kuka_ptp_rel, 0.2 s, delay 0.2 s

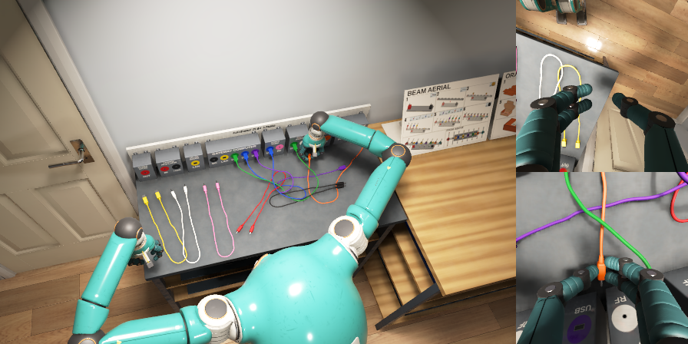R joints 92 95 -71 100 100 -80 -31, 486 -418 39, 3 2 -100, 54 84 3, 6, tips 0 -13 145, 12 11 146, -12 10 146. L joints 98 103 -55 124 112 -95 -41, 381 327 147, 1 -1 -100, 0 100 -1, 27, tips 0 23 146, 12 -21 147, -12 -21 147. Torso joints 410. Base. Camera -161 270 1384, 44 -29 -85, -53 -85 2

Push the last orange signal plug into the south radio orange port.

R: PTP_REL {A1 0.93, A2 0.05, A3 -0.19, A4 -0.18, A5 0.31, A6 -0.70, A7 -0.04}
R: GRIP(0.0)
L: GRIP(26.8)
